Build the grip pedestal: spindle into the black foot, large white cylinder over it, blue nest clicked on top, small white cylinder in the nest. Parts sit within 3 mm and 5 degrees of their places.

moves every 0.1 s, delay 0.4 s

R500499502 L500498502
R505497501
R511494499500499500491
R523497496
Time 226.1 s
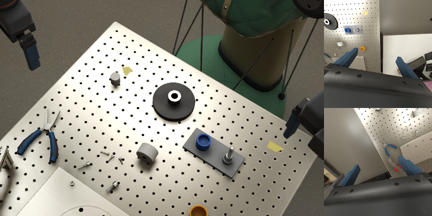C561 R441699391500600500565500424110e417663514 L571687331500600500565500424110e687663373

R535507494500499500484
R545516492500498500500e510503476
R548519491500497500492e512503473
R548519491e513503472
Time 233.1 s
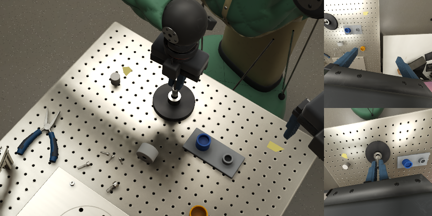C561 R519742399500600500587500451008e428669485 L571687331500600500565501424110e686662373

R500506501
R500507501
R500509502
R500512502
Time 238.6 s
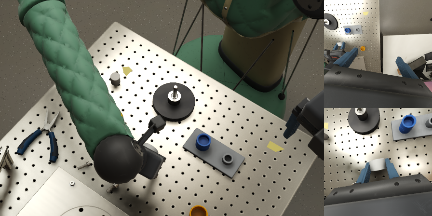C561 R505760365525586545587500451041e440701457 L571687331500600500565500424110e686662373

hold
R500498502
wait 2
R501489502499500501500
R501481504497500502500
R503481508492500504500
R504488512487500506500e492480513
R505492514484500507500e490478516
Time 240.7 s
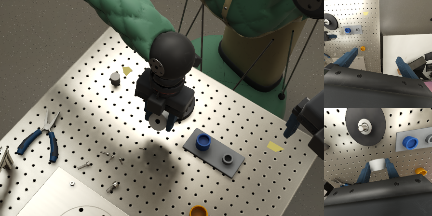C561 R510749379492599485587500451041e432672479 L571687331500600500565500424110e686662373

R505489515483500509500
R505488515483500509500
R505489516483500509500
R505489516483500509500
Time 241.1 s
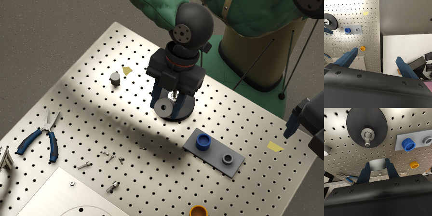C561 R513745384479590462587500451041e433662485 L571687331500600500565500424110e686662373

R505489515483500509500
R506489515484500508500
R506491515485500508500
R504499511488501506500e513495489
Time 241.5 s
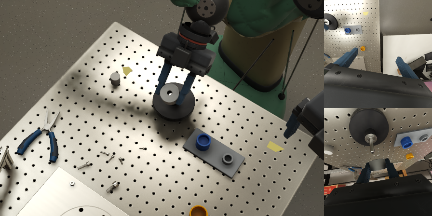C561 R515741390468575442587500451041e437652489 L571687331500600500565500424110e686662373

R502507507493501504500
R501507504497500502500
hold
hold
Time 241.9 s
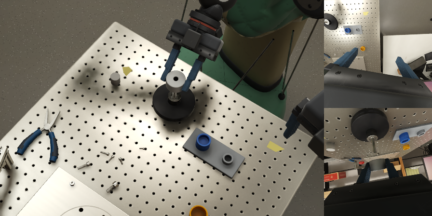C561 R518738396460556428587500452041e443646489 L571687331500600500565500424110e686662373

hold
R501501502499500500500
R501504502
R500506502499500500500
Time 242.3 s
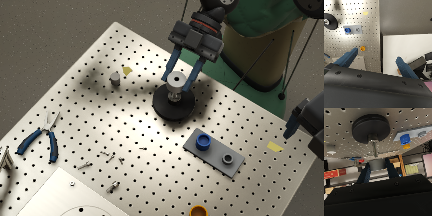C561 R518741397458552425587501451041e445646486 L571687331500600500565500424110e686662373

R500507502
R500510502
R500513501
R500516501
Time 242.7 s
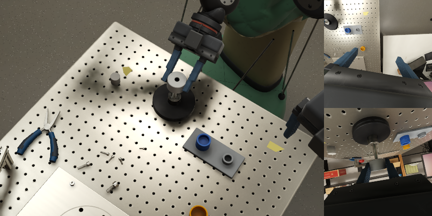C561 R518742397458551425587500451041e445647485 L571687331500600500565500424110e686662373

R500515502
R500513502
R500510502
R501505502
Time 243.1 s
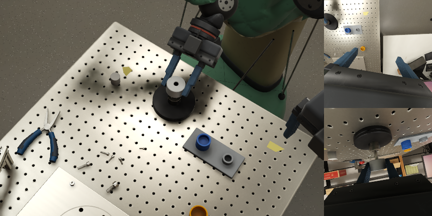C561 R518747397458551425587500451041e445649482 L571687331500600500565500424110e686662373

hold
hold
hold
R500500501500500500521
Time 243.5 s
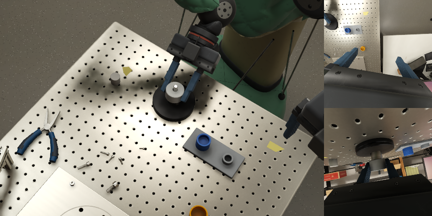C561 R518752397458551425587500451041e445653478 L571687331500600500565500424110e686662373

hold
hold
hold
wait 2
R501493502
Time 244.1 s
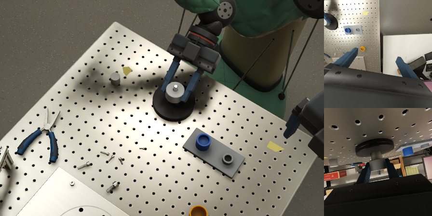C561 R518752397458550425587500451042e445653478 L571687331500600500565500424110e686662373

R501484502
R502474499502500499500
R503467496506500497500e498483518
R506472491510500495500
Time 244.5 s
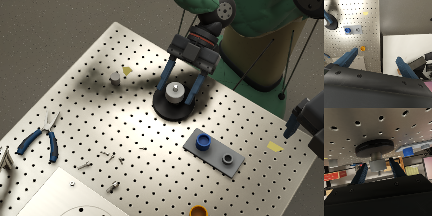C561 R518753397458551425587500451062e445654478 L571687331500600500565500424110e686662373

R509487487513500493500
R510501485516500491497
R510506485516500491500
R511506485516500491500
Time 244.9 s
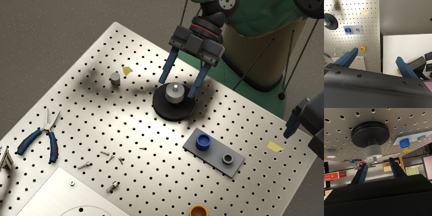C561 R519742396459556428587500451062e445648484 L571687331500600500565500424110e686662373

R512505486516500492500
R512505487517500492500
R511504486516500491500
R511504486516500491497
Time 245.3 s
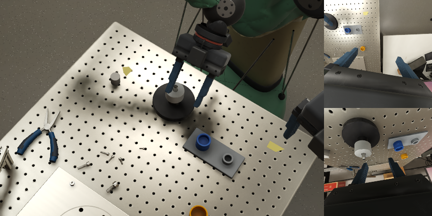C561 R523743389467575442587500451059e444649483 L571688331500600500565500424110e686662373

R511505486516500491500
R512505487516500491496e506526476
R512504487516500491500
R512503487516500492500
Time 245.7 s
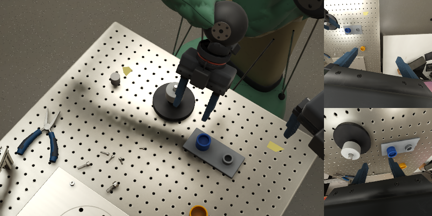C561 R527745382478590461587500451059e444656477 L571687331500600500565500424110e686662373

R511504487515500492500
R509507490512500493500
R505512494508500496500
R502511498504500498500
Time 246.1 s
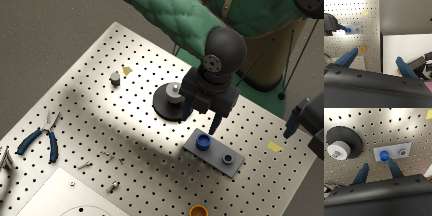C561 R532747376491598484587500451055e445666469 L571687331500600500565500424110e686662373

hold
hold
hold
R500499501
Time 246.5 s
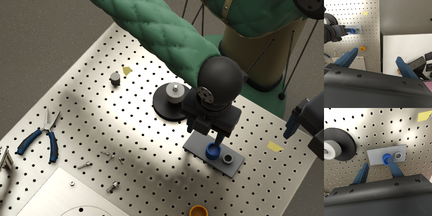C561 R535752371500600499587500451055e447675461 L571687331500600500565500424110e686662373

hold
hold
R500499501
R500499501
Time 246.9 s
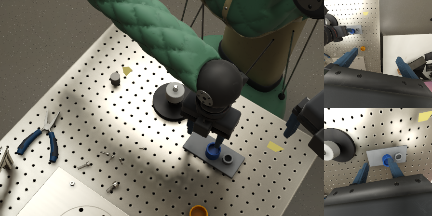C561 R535752372500600500587500451055e447677460 L571687331500600500565500424110e686662373

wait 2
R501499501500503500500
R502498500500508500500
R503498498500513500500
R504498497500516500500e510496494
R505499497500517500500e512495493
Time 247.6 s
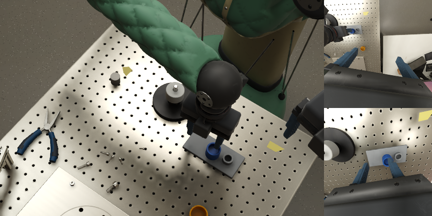C561 R535753371500600500587500451055e447677460 L571687331500600500565500424110e686662373

R505498498500518500500
R505499498500519500500
R504498497500519500500
R504498497500519500500
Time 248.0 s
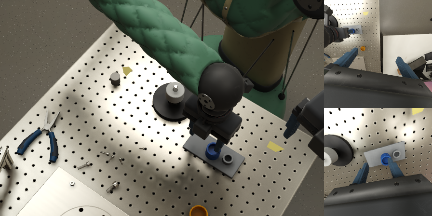C561 R536753370500600500578500437055e449675459 L571687331500600500565500424110e686662373

R504498497500519500500
R505498498500518500500
R505498498499517500500
R504499499499514500500
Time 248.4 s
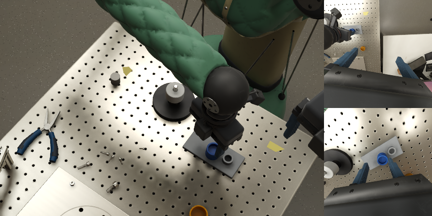C561 R538753368500600500558500419055e452672458 L571687331500600500565500424110e686662373

R502499499500510500500e509499495
hold
hold
hold
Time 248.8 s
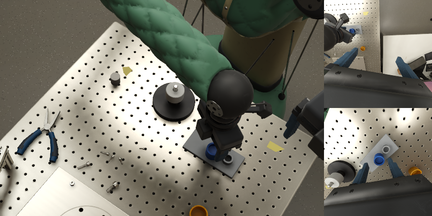C561 R540753367500600500535500406055e455669457 L571687331500600500565500424110e686662373

hold
hold
R501497502
hold
R500498502
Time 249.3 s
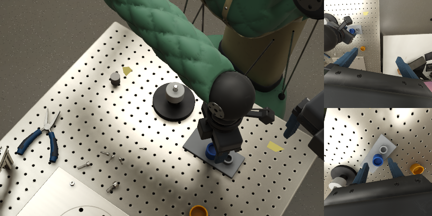C561 R540753366500600500527500404055e457668457 L571687331500600500565500424110e686662373

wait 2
R500506501
R500513501
R500516502
R500514502
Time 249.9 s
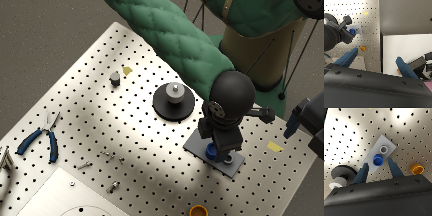C561 R540752366500600500527500404055e457668457 L571687331500600500565500424110e686662373

R500509502
hold
hold
R501498501499500500460
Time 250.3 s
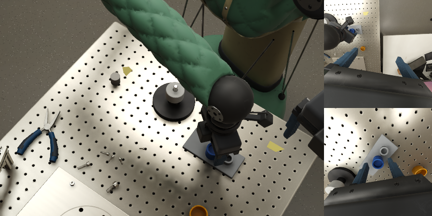C561 R540757366500600500527500404055e457670456 L571687331500600500565500424110e686662373

R500499501500500500460
R500499501500500500460
hold
R500498502500500500466
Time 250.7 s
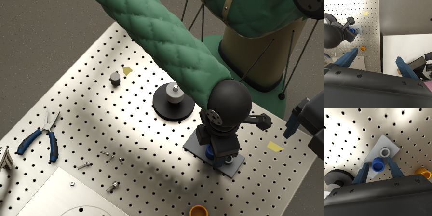C561 R540760366500600500527500404055e456671456 L571687331500600500565500424110e686662373

R500498502
hold
hold
hold
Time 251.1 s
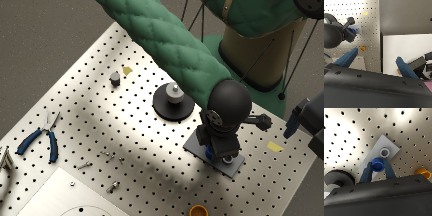C561 R540760366500600500527500404031e456671455 L571687331500600500565500424110e686662373

hold
R500490502
R498482504499498500500
R493479512499493500500
R487481520500487500500
R483483525500484500500e482498514
R482485526501483500500
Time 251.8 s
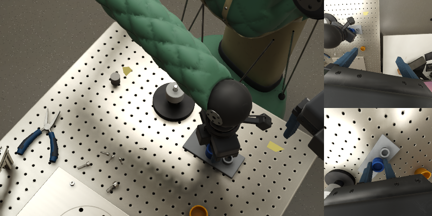C561 R540759366500600500527500404031e456671456 L571687331500600500565500424110e686662373

R483485526501482500500
R483485526500482500500
R483485526500482500500
R482485527500483500500e481502518
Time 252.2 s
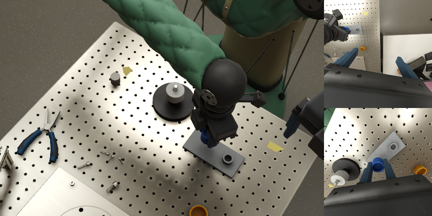C561 R536751373500600499542499409031e450668462 L571687331500600500565500424110e686662373

R483485526501483500500
R483485526501483500500
R484487525500483500500
R485490523500484500500
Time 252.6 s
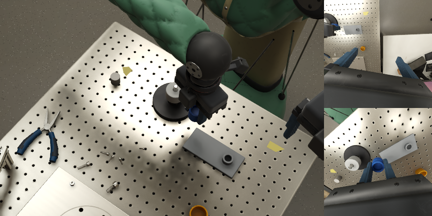C561 R529746384500600500564500423031e440667472 L571687331500600500565501424110e686662373

R489498517501489500500
R494506510501494500500e495505502
R498506505500497500500e499504498
Re500503497
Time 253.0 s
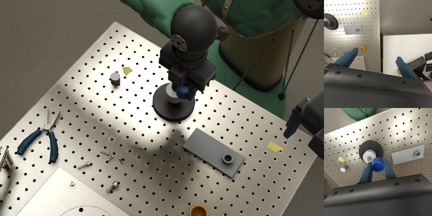C561 R522740394500600500581499441031e432668482 L571687331500600500565501424110e686662373

hold
hold
R499501502
R499504502
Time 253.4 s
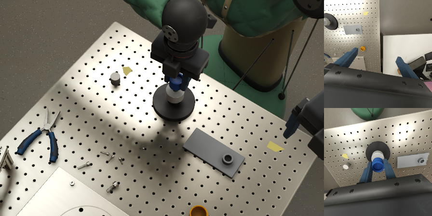C561 R519741399501600500587500451031e428669485 L571687331500600500565500424110e686662373

R500506502
R500507501
R500508501
R500509502500500501500
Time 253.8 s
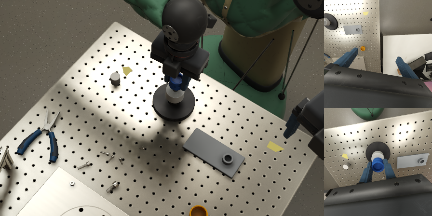C561 R519742399501600500587500451031e428669485 L571687331500600500565500424110e686662373

R500509502
R500508502
R500509502
R500507502
